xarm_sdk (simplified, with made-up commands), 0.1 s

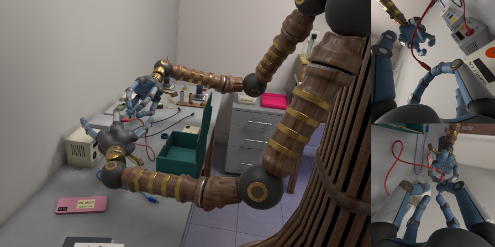R 687 -103 979, 17 92 -36, 64 17 75, 29, tips 0 -24 179, 24 0 178, 0 24 179, -25 0 179. L 717 2 975, 30 -94 17, 6 -16 -99, 0, tips 0 6 163, 119 0 175, 0 -8 163, -119 0 176. Base. Camera 330 1024 1465, 13 -90 -42, -99 -16 5
right.set_servo_cartesian([686.6, -102.5, 978.5, 115.4, -33.9, 154.4])
right.set_gripper_position(126)
right.move_thumb(0.0, -24.3, 179.0)
right.move_index(24.0, 0.2, 178.5)
right.move_middle(0.1, 24.4, 178.9)
right.move_ring(-24.8, -0.1, 179.0)
left.set_servo_cartesian([717.3, 2.2, 974.7, -80.2, 0.2, -162.1])
left.set_gripper_position(0)
left.move_thumb(0.0, 6.4, 163.1)
left.move_index(118.7, -0.1, 175.5)
left.move_middle(-0.4, -7.8, 163.3)
left.move_ring(-118.8, 0.0, 175.5)
base.move(0.0, 0.0, 0.0)

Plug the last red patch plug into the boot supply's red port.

right.set_servo_cartesian([677.8, -83.9, 986.1, 103.8, -39.8, 164.9])
right.set_gripper_position(123)
right.move_thumb(0.0, -23.9, 178.4)
right.move_index(23.9, 0.7, 178.5)
right.move_middle(0.1, 24.2, 178.9)
right.move_ring(-24.6, -0.2, 178.9)
left.set_servo_cartesian([717.6, 3.1, 975.1, -80.0, 0.0, -162.0])
left.move_thumb(0.0, -12.6, 145.1)
left.move_index(116.2, -0.1, 176.2)
left.move_middle(0.6, 21.2, 132.3)
left.move_ring(-116.3, 0.0, 176.3)
base.move(-0.1, 0.0, 0.0)
